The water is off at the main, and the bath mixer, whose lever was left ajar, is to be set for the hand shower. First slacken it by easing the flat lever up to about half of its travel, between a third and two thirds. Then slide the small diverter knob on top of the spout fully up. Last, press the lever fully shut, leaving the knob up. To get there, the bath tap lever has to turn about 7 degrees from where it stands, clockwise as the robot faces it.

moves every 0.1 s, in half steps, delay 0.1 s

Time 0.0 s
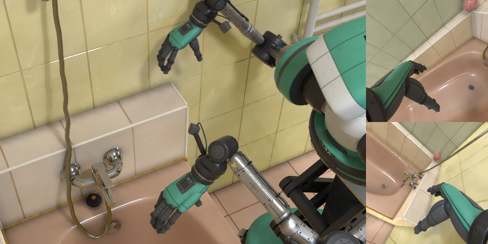C547 R505794581501600500411501454096t515488623i521606624m504606625r487607622l472604602e577807616 L502795447500600499589501547096t515512623i521394624m504394625r487393622l472396602e587775408

hold
Rm500498500
Ri498500500m500481499r500489501l500498501
Ri496500500m500456485r500458494l502476507
Ri495500500m502444462r502436467l506446496
Rm502458456r503448447l507438468
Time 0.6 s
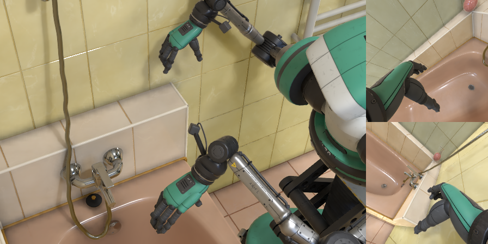C547 R505794581501600500411501454087t515488623i518605624m504574618r487579621l473590608e577807616 L502795447500600499589501546096t515512623i521394624m504394625r487393622l472396602e587775408

Ri498500500m502481468r502475456l504461454
Rl502488462
Rm500498493
Ri499499500m500500495r500501495l501500494
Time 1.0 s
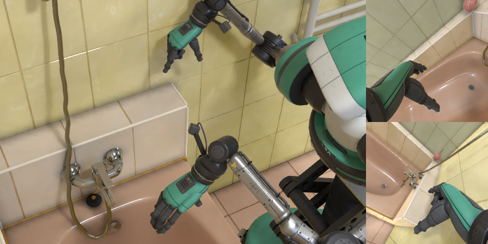C547 R505794581501600500411501454072t515488623i516605624m506544579r490539571l478539563e577807616 L502795447500600499589501546096t515512623i521394624m504394625r487393622l472396602e587775408

R496508487t500506501i499494501
R488524469502498502500t500511501i500489501l500500499
R482538454503494507500t500512501i500486501
R480544443502492511500t500513500i500487500
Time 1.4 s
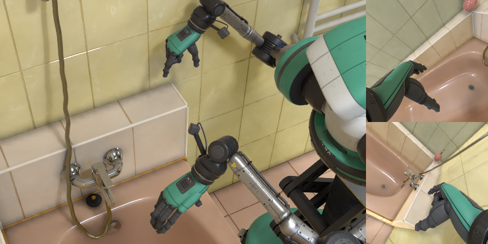C547 R504798577500600501412500453059t515496624i515596625m506544574r490540567l479539560e577808616 L502795447500600499589501546096t515512623i521394624m504394625r487393622l472396602e587775408

R479546441503488517500t500513500i500487500
R479546441506484522500t500513500i500488500 L502498500
R479546439509482526500t500514500i500487500
R479548439511480529500t500512500i500493500
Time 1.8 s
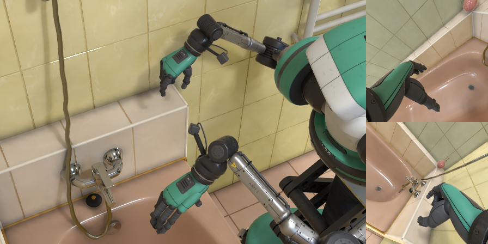C547 R498808564487599505418492444036t515511624i515580625m506544574r490540567l479539560e580810615 L502795447500600499589501546096t515512623i521394624m504394625r487393622l472396602e587775408

R479548439512480531500i500495500
R479548439514480531500t500501500i500497500
R479548439516482532500t500502500i500497500
R479548439518482532500t500503499i500495499r500500499l500500499
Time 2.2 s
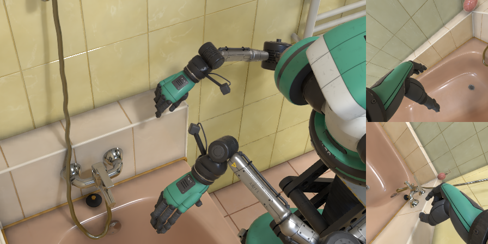C547 R493818551464593511430482431024t515520624i515574625m506544574r490540567l479539560e583812614 L503795447500600499589501546096t515512623i521394624m504394625r487393622l472396602e587775408

R479548439521484530500t501514497i501486497m500500497r500500497l500500498
R478548437523486531500t500503500i500497500m501500500r500500499l501500500
R476548436525490529500t501508499i501492499m500500498r500500498l501500499
R475550438527494530500t499493502i499508502m500500502r500500501l500500501
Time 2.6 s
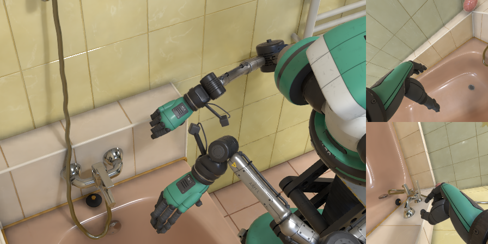C547 R487829538444580521442480421012t516527623i516566624m507543573r490540565l479539559e579812614 L503795447500600499589501546096t515512623i521394624m504394625r487393622l472396602e587775408

R473548440527498528500l500500501
R473548438530502526500i499507501
R471548437530508522500t500497500
R469548437531512520500
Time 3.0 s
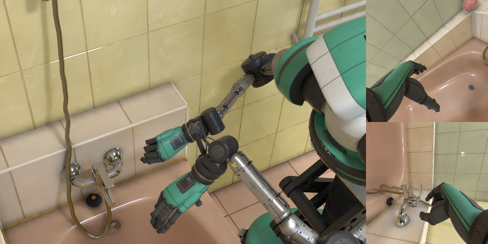C547 R481838525430561536446487417020t515522625i515572626m506543574r490540566l479539559e569819605 L502795447500600499589501546096t515512623i521394624m504394625r487393622l472396602e587775408

R468546435531514518500
R468546435530518516500
R467542437530522514500
R467538441528524513500
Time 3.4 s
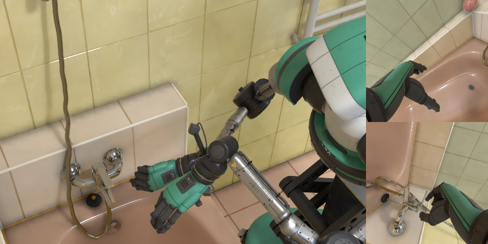C547 R474848512429542557437498422021t515521624i515572625m506544574r490540566l479539560e562832582 L502795447500600499589501546096t515512623i521394624m504394625r487393622l472396602e587775408

R467534447526524513500
R470530456526526511500
R471522462527528509500
R473516468525528509500
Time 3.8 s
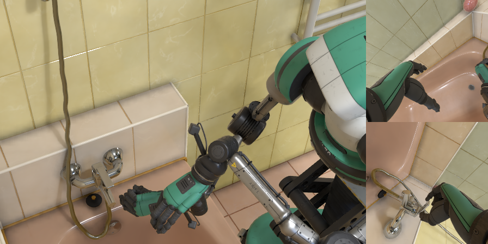C547 R468854502439522576423506437021t515521624i515572625m506544574r490540566l479539560e557836557 L502795447500600499589501546096t515512623i521394624m504394625r487393622l472396602e587775408

R476512477523528508500
R481508484523528508500
R488504490517522505500
hold
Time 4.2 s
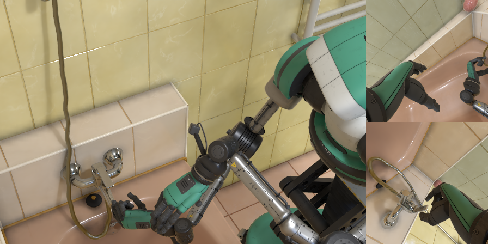C547 R464855497456503590411510456021t515521624i515572625m506544574r490540566l479539560e551830535 L502795447500600499589501546096t515512623i521394624m504394625r487393622l472396602e587775408

hold
hold
hold
hold
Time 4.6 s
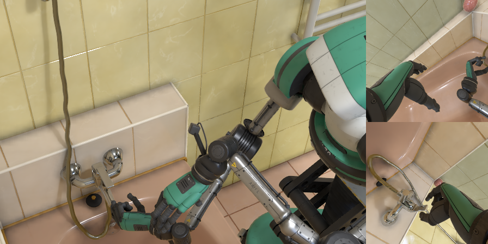C547 R463855497458502591410511458021t515521624i515572625m506544574r490540566l479539560e550828531 L502795447500600499589501546096t515512623i521394624m504394625r487393622l472396602e587775408

R496496522
R492494541
R491494547
R491496539
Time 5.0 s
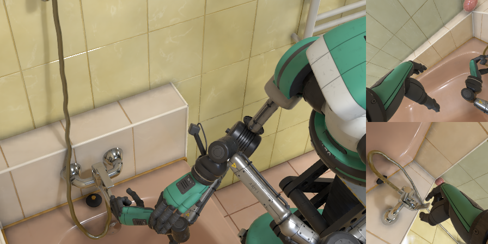C547 R462855503458502591410511458021t515521624i515572625m506544574r490540566l479539560e550829536 L502795447500600499589501546096t515512623i521394624m504394625r487393622l472396602e587775408

R490492529
R492488519
R494486509
R497486506
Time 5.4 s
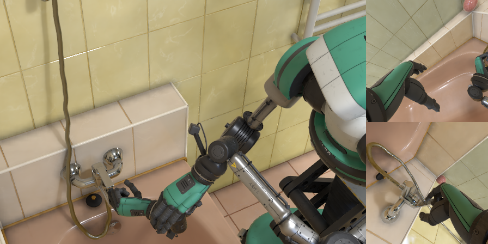C547 R460853508458502591410511458021t515521624i515572625m506544574r490540566l479539560e550831542 L502795447500600499589501546096t515512623i521394624m504394625r487393622l472396602e587775408

R500484502
R500484502
R500484502
R500482502
